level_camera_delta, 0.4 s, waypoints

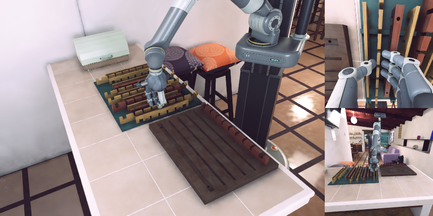R -66 737 1081, -1 100 3, -44 -3 90, 12, tips 0 -19 176, 30 17 178, 0 17 178, -30 17 178. Base. Camera 794, -4 58 81, 100 6 0

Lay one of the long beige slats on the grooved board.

R501502499500500500496t500504500i500496500m500496500r500496500 B500500500
